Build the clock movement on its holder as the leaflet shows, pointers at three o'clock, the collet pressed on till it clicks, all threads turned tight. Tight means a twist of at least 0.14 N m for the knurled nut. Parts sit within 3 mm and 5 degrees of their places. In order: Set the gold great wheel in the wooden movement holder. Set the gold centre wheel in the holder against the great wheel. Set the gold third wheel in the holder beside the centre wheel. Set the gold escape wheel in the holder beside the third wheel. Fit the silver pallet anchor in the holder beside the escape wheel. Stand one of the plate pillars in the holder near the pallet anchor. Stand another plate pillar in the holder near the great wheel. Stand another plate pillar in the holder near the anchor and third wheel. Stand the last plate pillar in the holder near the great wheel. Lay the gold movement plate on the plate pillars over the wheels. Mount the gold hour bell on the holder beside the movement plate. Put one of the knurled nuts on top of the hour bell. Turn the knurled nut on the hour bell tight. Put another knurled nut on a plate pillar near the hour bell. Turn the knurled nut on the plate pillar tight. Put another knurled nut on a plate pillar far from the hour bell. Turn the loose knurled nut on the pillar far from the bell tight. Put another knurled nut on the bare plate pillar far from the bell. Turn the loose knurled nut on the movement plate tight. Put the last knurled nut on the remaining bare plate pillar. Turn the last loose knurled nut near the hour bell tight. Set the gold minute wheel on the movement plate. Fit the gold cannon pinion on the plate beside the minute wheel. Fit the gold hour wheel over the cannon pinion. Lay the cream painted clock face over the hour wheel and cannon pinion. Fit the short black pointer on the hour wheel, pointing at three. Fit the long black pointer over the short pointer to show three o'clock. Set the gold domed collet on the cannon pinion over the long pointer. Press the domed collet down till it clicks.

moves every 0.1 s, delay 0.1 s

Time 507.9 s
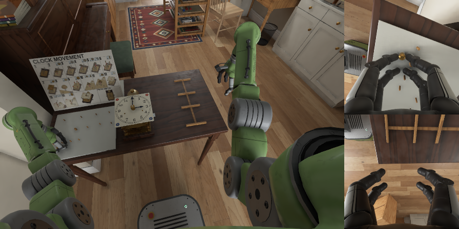C555 R566634386500600500478500598070t519457647i518543647m482543647r482457647e554591312 L356682327500600500451500587013t519516647i518486647m482491647r482510647e411619272

Lt500492498i500511496m500507496r500491496
Lt500487495i500518492m500514492r500485491
L501498499t500486494i500522490m500517491r500482490
L500491499
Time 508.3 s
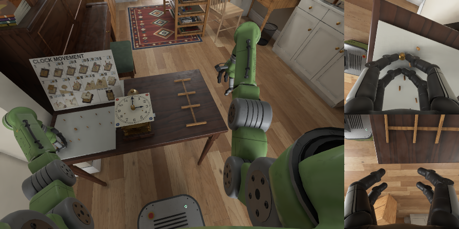C555 R566634386500600500478500598070t519457647i518543647m482543647r482457647e554591312 L356682327500600500451500587010t519514646i518488647m482495645r482506646e411619272

L500483499t500486494r500483491
L501478499
L503477500
L515479506
